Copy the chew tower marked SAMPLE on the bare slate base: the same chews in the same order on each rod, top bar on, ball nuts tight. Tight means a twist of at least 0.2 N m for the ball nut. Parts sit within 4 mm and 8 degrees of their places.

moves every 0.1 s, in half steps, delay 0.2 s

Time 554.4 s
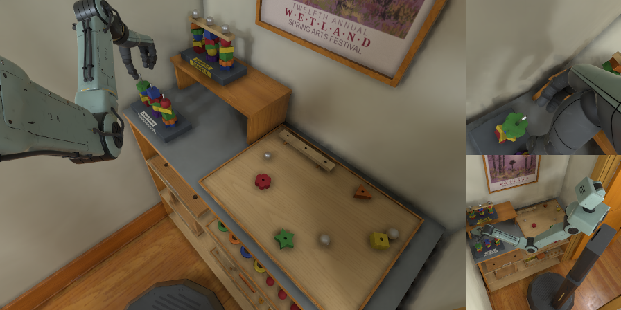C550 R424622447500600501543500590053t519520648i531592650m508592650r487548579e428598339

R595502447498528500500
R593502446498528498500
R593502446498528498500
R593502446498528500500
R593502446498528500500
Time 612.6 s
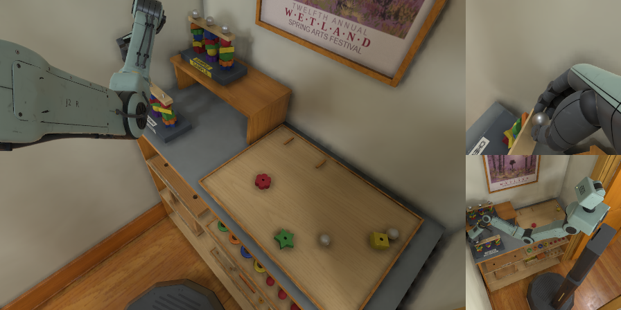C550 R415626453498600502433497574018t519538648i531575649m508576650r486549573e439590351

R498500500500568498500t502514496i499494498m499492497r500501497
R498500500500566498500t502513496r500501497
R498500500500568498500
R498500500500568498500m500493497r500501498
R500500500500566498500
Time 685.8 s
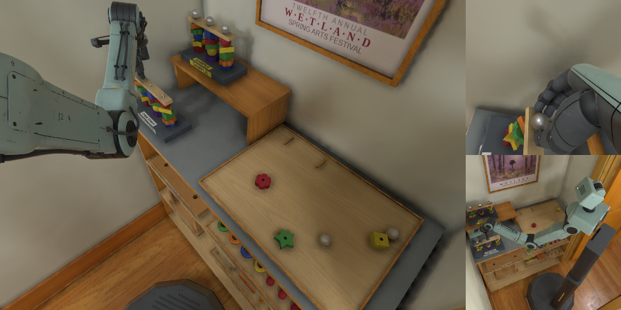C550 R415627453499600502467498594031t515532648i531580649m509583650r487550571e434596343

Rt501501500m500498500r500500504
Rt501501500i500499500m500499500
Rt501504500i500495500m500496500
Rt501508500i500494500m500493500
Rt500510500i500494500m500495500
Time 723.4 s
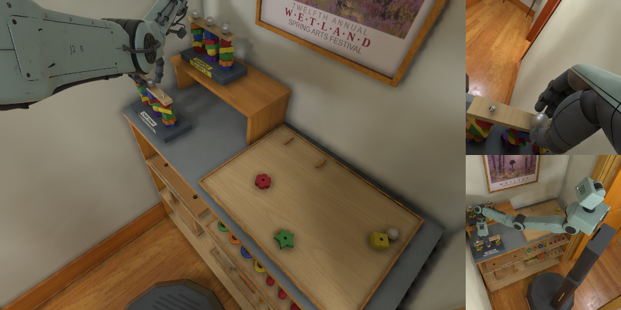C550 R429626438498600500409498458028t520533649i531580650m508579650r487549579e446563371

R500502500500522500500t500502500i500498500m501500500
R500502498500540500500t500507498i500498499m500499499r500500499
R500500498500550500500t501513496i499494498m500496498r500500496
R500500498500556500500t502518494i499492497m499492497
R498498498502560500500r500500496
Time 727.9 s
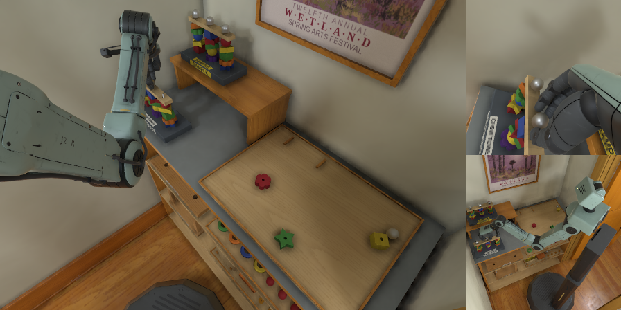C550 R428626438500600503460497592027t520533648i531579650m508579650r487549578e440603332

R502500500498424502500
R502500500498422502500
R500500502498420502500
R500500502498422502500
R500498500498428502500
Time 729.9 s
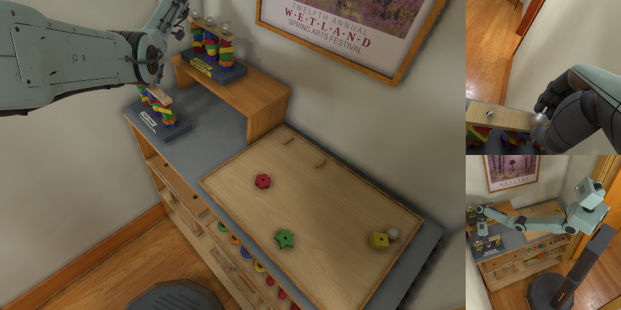C550 R428626439498600500403498476022t519535648i531576650m508575650r487548579e447572366

R500500498500562502500t502513496i499494498m500494497r500500497
R500502500500566500500t502517495i499492498m500492497r500500496
R500500500502572500500t502514496i499493498
R500500498502578500500t501516496i499491498m500491497r500500497
R498500498502578500500t501515496i498492498m500492497r500500497
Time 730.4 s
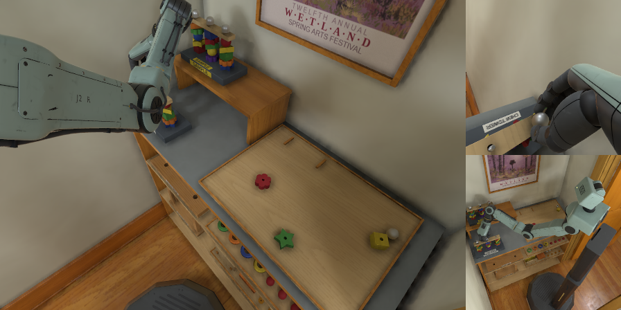C550 R428626438498600500405498530018t520537648i531574650m508574649r487549576e447587353

R498500498500576500500t501514496r500500497
R500500498500576500500t502512497i499494498m499494498r500501497
R498500500500574500500t502510497i499495498m499495498r500501497
R498500498500572498500t501509498r500501497
R498500500500570498500t501508498i499496499r500501497
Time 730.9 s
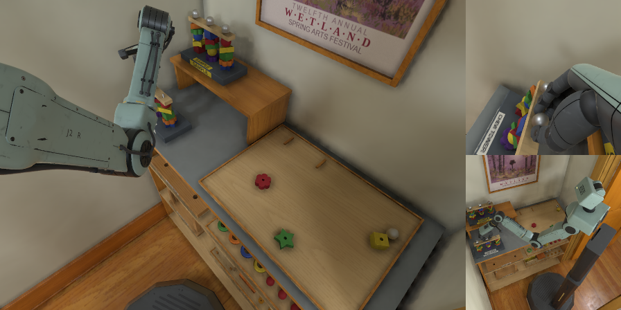C550 R428626438498600502456497590018t519537648i531574650m508574650r487549571e440603333

R498500500500570498500
R500500500500570498500r500501498
R500500500500572498500
R498500500500572498500
R498500500500574498500
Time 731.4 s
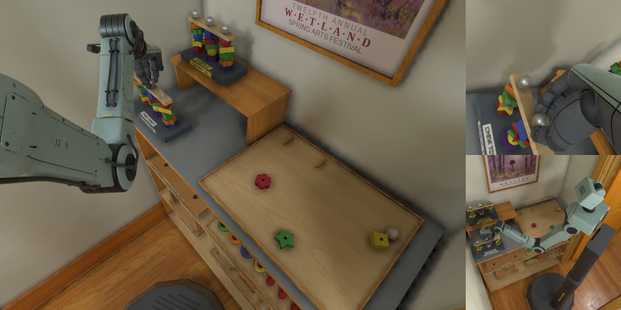C550 R428626438500600503523497597019t520537648i531574650m507574650r487551567e432605328

R498500500498574500500
R498500500498576500500
R500500500498578498500
R500500500498576498500
R500500500498568500500
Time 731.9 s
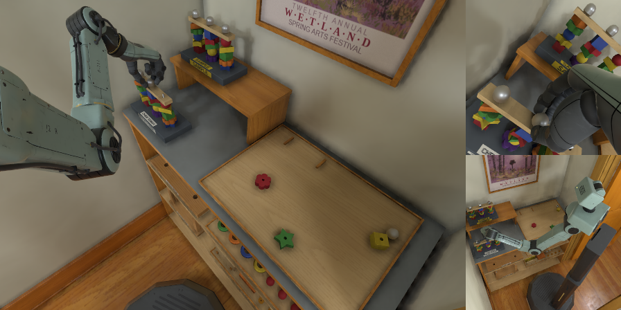C550 R428626438501600503577497564019t520537648i531574650m507574650r487551567e425601334

R500500500498548500500
R500500500498522500500
Rt501507499m501497499r500501500
R500500498500500500500t501505499i499497499
Rr500500501
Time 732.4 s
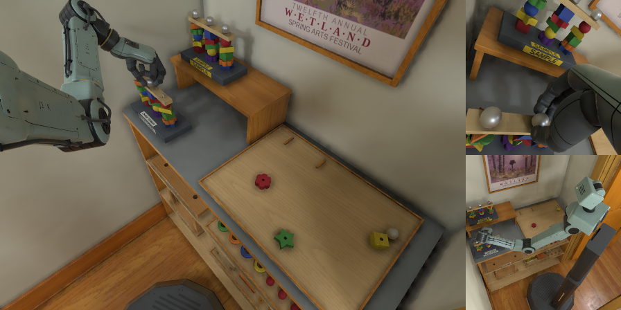C550 R428626438502600501597497524019t519536648i531574650m507574650r487551567e419592346

R500500500t500503499i500498499m500498499
R500500500500496500500t500501500i500499500m499500500r500499500
R500498500500484500500t500499500i500501500r500500499
R500498498500468500500m500501500
R500500498500450500500t500499500i500501500m500501500
R500500500500432500500t500499500i500501500m500502500
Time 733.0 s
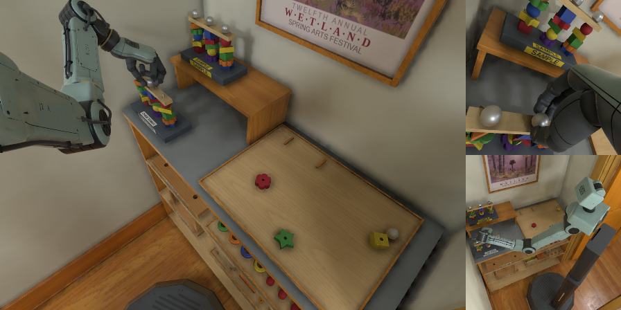C550 R428626438503600501596497529021t520535649i531575650m507575650r487551567e420593344

R500500498500424500500t500497500i500503500m500503500
R500500498502422500500t500498500
R502500498502424500500t500499500r500500501
R502500500502426502500i500502500m500501500r500498506
R502500500500428502500i500501500r500499507
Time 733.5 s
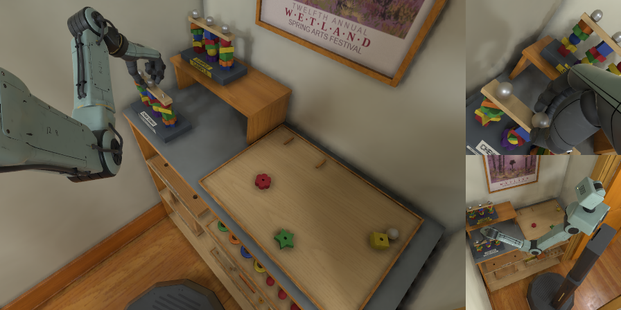C550 R428626438502600502554497584027t520532649i531579650m508579650r487551567e429604330

R502500500500428502500r500499508
R502500500500428502500r500499506
R502500500502430502500r500499505
R502500500500430502500r500499503
R502500500500428502500
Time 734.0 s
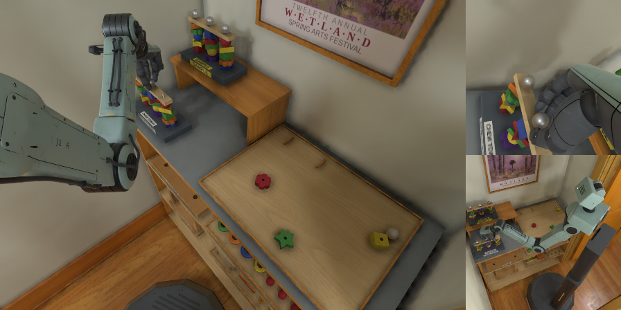C550 R428626438501600503488498599028t520532649i531580650m508579650r487549577e437605329

R502500502500426502500r500500501
R500500502498424502500
R500498502498424502500
R502498502498422502500
R502498502498420502500
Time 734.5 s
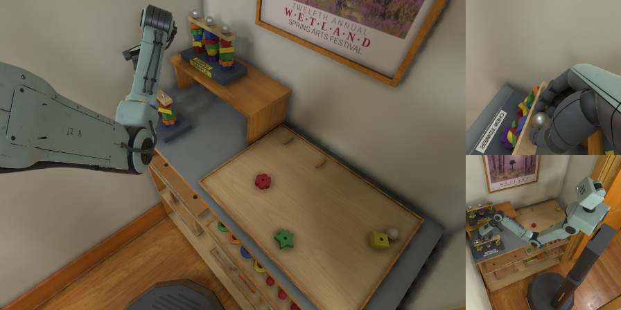C550 R428627438499600502426498567028t520533649i531580650m508579650r487549580e445597341

R502498500498424502500
R500498500498432502500
R500498500500438500500
R498498500500440500500
R498498500498444500500
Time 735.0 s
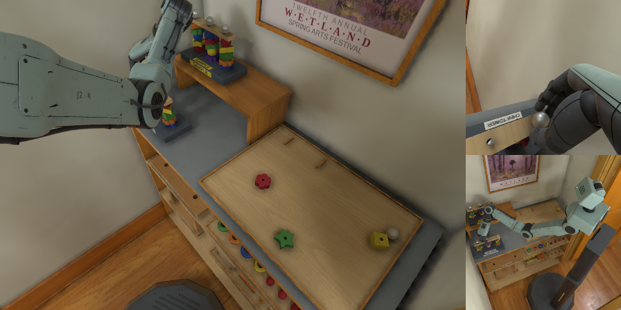C550 R429627438497600501400497503028t520533649i531580650m508579650r487549580e448580359

R500498502498450500500
R500498502500460500500
R500498500500480498500
R502498498500496498500
hold
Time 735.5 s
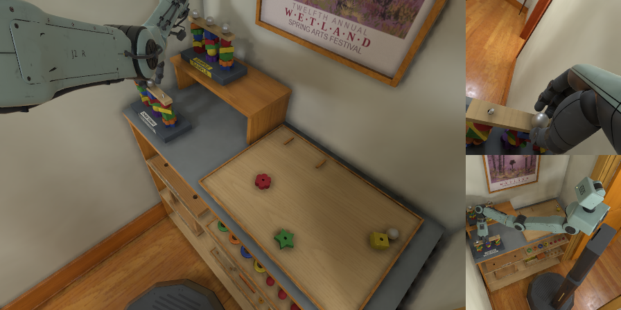C550 R428626438497600499409497458028t520533649i531580650m508579650r487549580e446563371

R500500500500500500500
hold
hold
hold
R500498498500504500500t500501500i499498500m501499500
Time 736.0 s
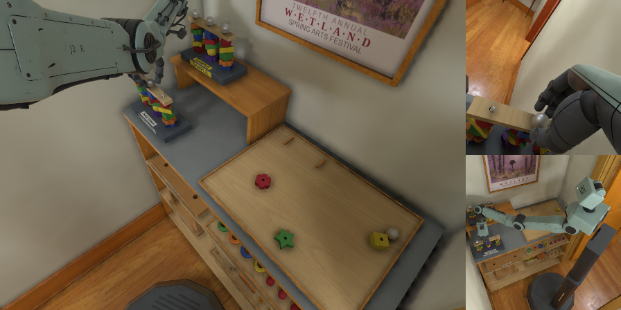C550 R428626438498600499409498458028t520533649i531580650m508579650r487549580e446563371

R502498498500510500500t500504500i499495500m501496500
R502500500500524500500t500505500i500495500m500495500
R500500500500542500500t500502500i500498500m500499500
R500502498500554500500t500508498i500496498m500497498r500500498
R500502498500558500500t502514496i499493498m500494497r500500496
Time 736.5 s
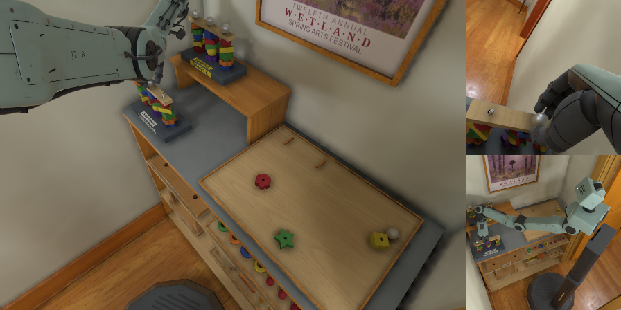C550 R428626438498600499406498467022t520535649i531576650m508576650r487549580e447567369

R500500498500560502500t502516495i499492497m499493497
R500500498502566502500t503516495m499493497r500500496
R498500498502572500500r500500497
R498498498500578500500i498492497m500493497r500500497
R496498498500578500500t503515495r500501497
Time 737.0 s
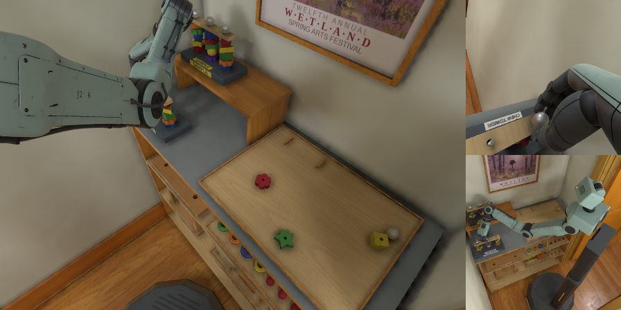C550 R429627438498600501405498530018t519538648i531575649m508575649r487549575e447591349

R496498500502576500500r500501497
R498498500502576500500r500501497
R498498500502574500500
R498498500500572498500t503516496m500493498r500501497
R498498500500570498500
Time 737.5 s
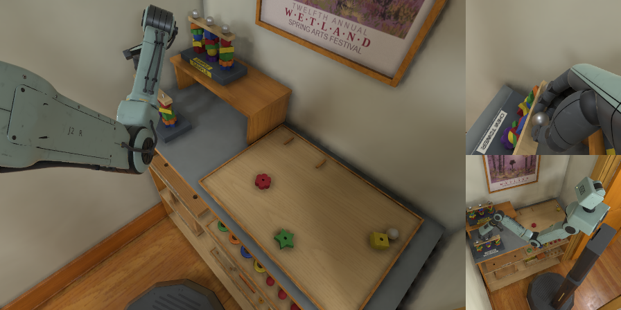C550 R429627438498600502450497587018t519538648i531575649m508575649r487550570e441603332

R498498500500570498500
R498498502500572498500
R498498502500572498500
R498500502500572498500
R498500502500572498500t503514496i498492498m500494498r500501500
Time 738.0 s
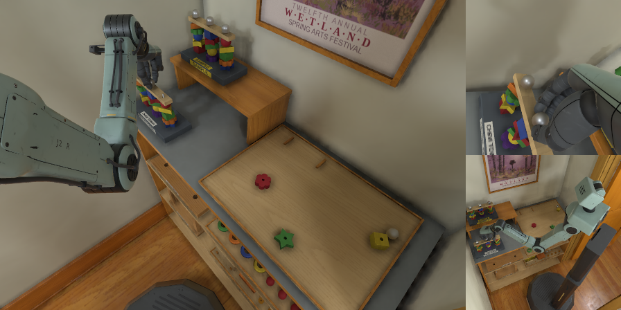C550 R428627438500600503516498599018t519538648i531575649m508575649r487551567e432605327

R500498502500574498500
R500498502498576498500
R500500502498578498500t503513496i499492498
R500500502498576498500m500495498
R500498502498568498500t503512496i499493498
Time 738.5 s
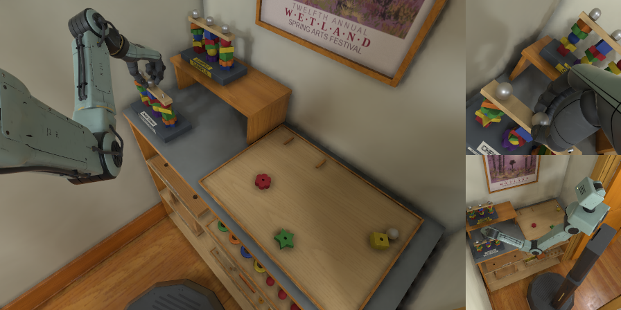C550 R428627438501600503577497564018t520538648i530575650m508575649r487552567e423600336

R500498502498550500500m500496498
R500498500498524500500
Rt503514496m500495498
R502498500t503516496i498492498m500494498
Rt503516495
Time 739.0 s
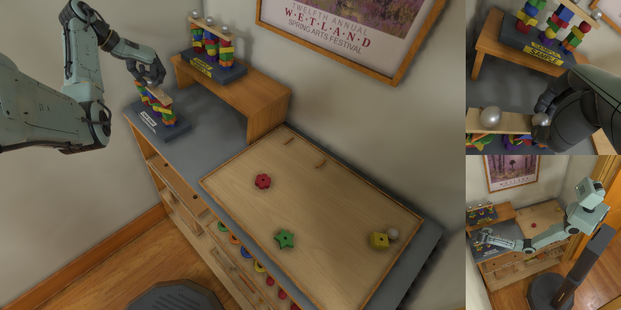C550 R428627438502600502597497524018t520537648i531575650m508575649r487552567e419593345

hold
Rt502513497i499493498m500495498
R502498500498498500500t501505499i500497499m500498499
R500498500498492500500t500499500i500501500m500501500
R500498500500476500500
R500498500500458500500i500501500m500501500
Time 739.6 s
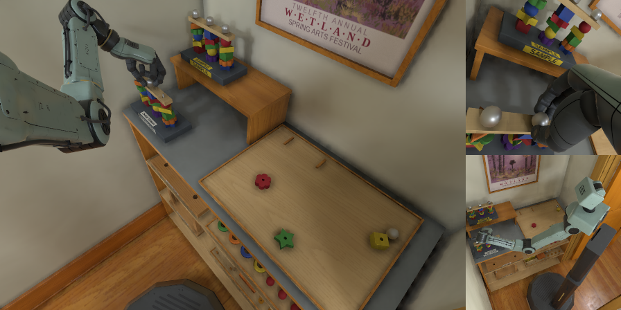C550 R428627438503600501597497526019t519537648i531575650m508575649r487552567e419593345

R500498498500442500500t500500499i500501500m500501500
R500500498500428500500t500499500i500502500m500502500
R502502498502422500500t500498500
R502502498502424502500
R502500498500426502500
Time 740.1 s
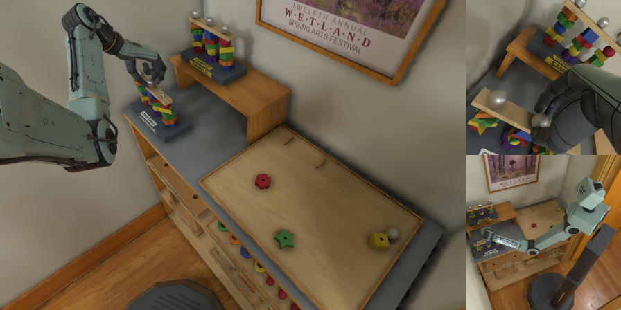C550 R428626438503600501576497564023t520535648i531577650m508577650r487552567e424600336

R500500498500426500500i500501500m500501500r500498504
R500502500502426502500r500497507
R500502500500428502500i500501500m500501500r500497508
R502500500500430502500r500499507
R502500500500428502500r500500505
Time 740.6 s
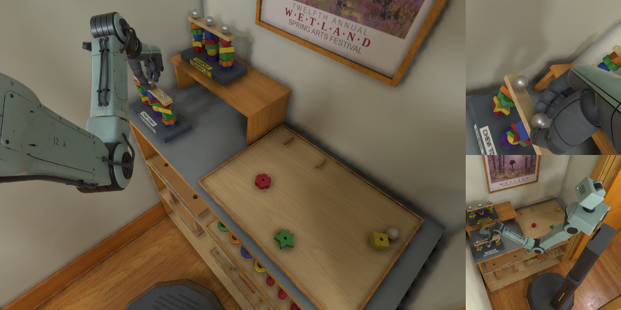C550 R428626438501600503515497599026t519533648i530579650m508579650r487549571e433605328

R502502500500428502500
R502500500500428502500r500500502
R500500500498426502500
R500500500498424502500
R502500500498422502500
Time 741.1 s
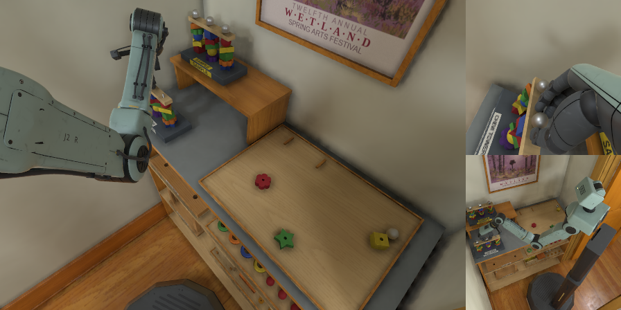C550 R428626438500600503443497582027t519533648i530579650m508579650r487548579e442600336

R502500502498422502500
R500500502498422502500
R500498500498426502500
R500498500498434502500
R498498500498438500500
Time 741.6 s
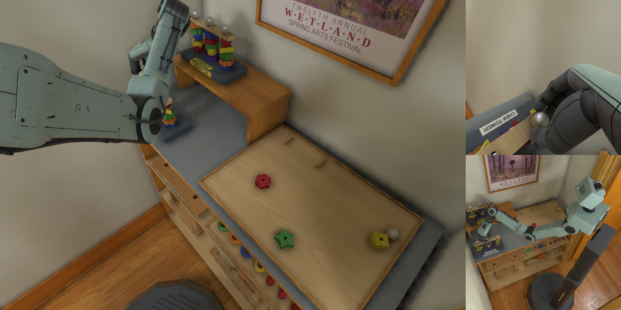C550 R429627438498600502404498529027t519533648i530579650m508579650r487548580e447589351

R498498500498442500500
R500498500500450500500
R500498500500456500500
R500498500500468500500
hold
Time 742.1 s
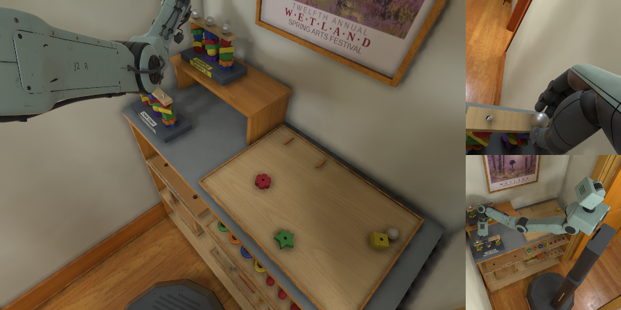C550 R429627438497600500404497471027t519533648i530579650m508579650r487548580e447570367

hold
Rt500499500
R500500500498504498500t500502501i500496500m500497500
R500500500498508498500t500503500i500495500m500496500
R500500500500524500500t500504500m500496500
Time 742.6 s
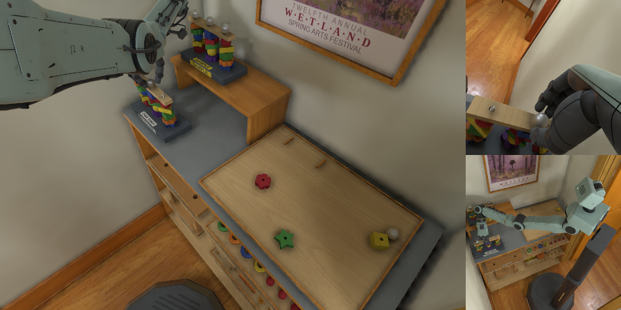C550 R429626438497600499409497458027t519533648i530579650m508579650r487548580e446563371

R500500498500540500500m500499499
R500500498500552500500t501510497i499495498m500497498r500500497
R500500498502558500500t502517495i499492497m500494497r500500496
R500500498502558500500t503518495i499492497m500493497
R500500498500562502500i499492497m500492497r500500496
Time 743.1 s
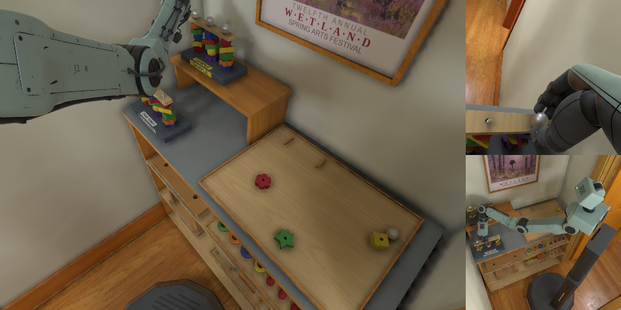C550 R429626438498600499400498491020t519537648i531575650m508576649r487548578e448579360

R498500498500570502500i498491497
R498500498502576500500r500500497
R498500498502578500500m499492498r500501497
R498500498500578500500
R498500500500576500500r500501497
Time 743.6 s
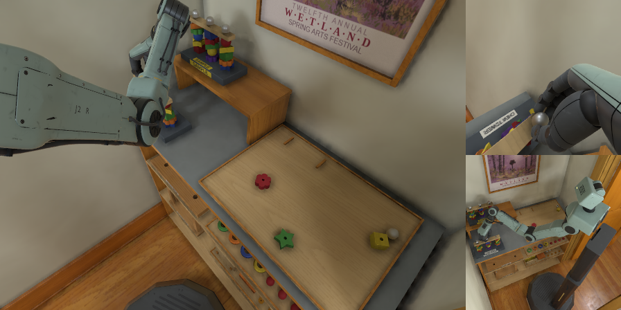C550 R429626438498600501416498554018t519538648i531575649m508575649r487548573e445596342

R498500500502574498500
R498500500502572498500t503515496i499492498m500494498r500501497
R498500500500570498500
R498500500500570498500t502514496r500502499
R498502500500572498500t502513497i499492498
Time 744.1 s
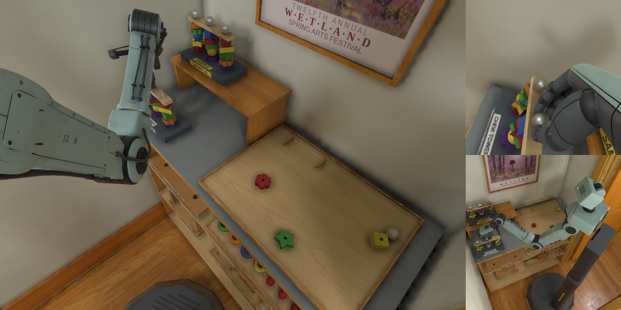C550 R428626438499600503466497594018t519538648i530575650m508575649r487550569e439604331

R498500500500572498500t502512497i499493498m500495498r499501500
R498500502500572498500t502511497
R498502502498572498500t502510497i499494498m500496498
R500502502498574498500t502509497
R500502502498576498500
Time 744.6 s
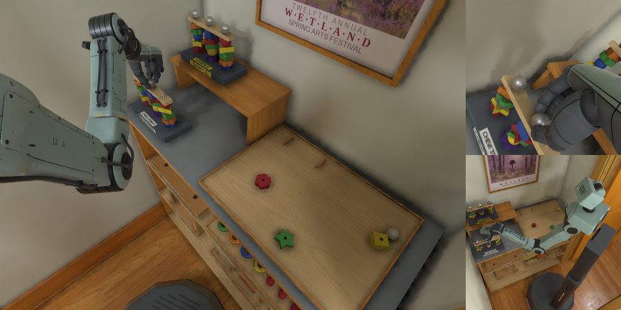C550 R428626438501600503540497592018t519537648i531575650m508575649r486552568e429604329

R500500502498578498500t502511497
R500500502498576498500t502515496i498493498m500494498
R500500500498568498500t503517495i498492497
R500500500498554498500
R500500500498530500500m499493497
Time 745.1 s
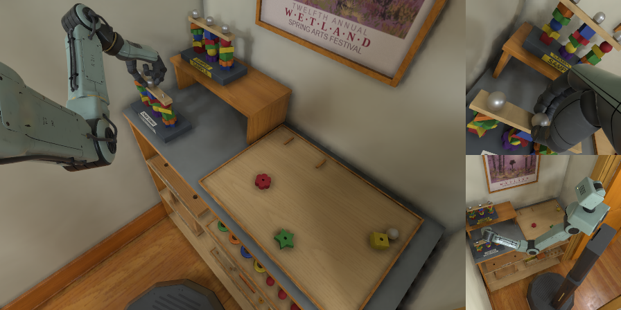C550 R428627438502600502588497548019t519537648i531574650m508575649r486552568e422597339

Rt503517495
Ri499491497
Rm500493498
Rt502511497i499494498m500496498
R500498500500498498500t500503500i499499500m500499500
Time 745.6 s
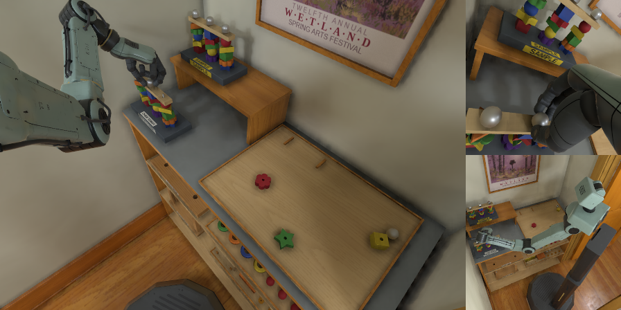C550 R428627438502600501597497524018t520538648i531574649m507574649r486552568e419592346

R500498500500488500500t500499500i499501500m500501500
R502498500500470500500
R502500498500452500500t500499500i500501500m500501500
R500500498500436500500i500501500m500501500
R500500498500426500500t499500500i500501500m500502500
